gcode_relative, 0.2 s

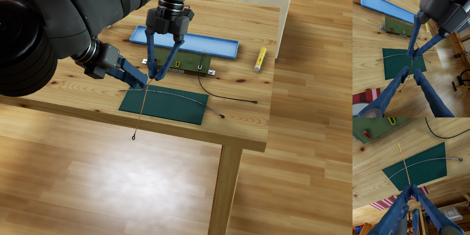R 487 -393 885, -32 12 -94, -34 -94 0, 0. L 425 -354 906, 44 -58 -69, -42 -81 42, 16. Camera -504 -520 1582, 76 5 -64, 11 -99 5

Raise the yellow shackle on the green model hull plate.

T1 G91 G1 X2.0 Y-1.7 Z6.1 A0.3 B0.8 C-0.5 S0.0
T2 G91 G1 X1.5 Y-4.6 Z0.7 A0.4 B-0.7 C0.5 S16.0
